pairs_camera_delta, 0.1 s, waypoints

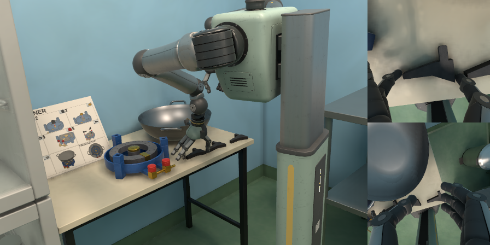R 154 -168 1842, 7 94 34, 90 -21 39, 46, tips 0 -32 145, 23 31 146, 0 31 147, -23 31 146. L 54 135 1649, -4 89 46, 88 -19 43, 102, tips 0 61 145, 23 -103 129, 0 -59 147, -23 -103 129. Base. Camera 684, -7 -94 -32

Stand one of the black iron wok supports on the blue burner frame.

R: position x=+0 y=+0 z=+0 grip=-1 thumb thumb_x=+0 thumb_y=+0 thumb_z=+0 index index_x=+0 index_y=+0 index_z=+0 middle middle_x=+0 middle_y=+1 middle_z=+0 ring ring_x=+0 ring_y=+0 ring_z=+0 | L: position x=-1 y=+1 z=+0 rotation rx=-0.1 ry=+0.1 rz=+0.9 grip=-7 thumb thumb_x=+0 thumb_y=-1 thumb_z=+0 index index_x=+0 index_y=+0 index_z=+0 middle middle_x=+0 middle_y=+6 middle_z=+0 ring ring_x=+0 ring_y=-1 ring_z=+0 | base forward=+0 left=+0 turn_left=+0.0
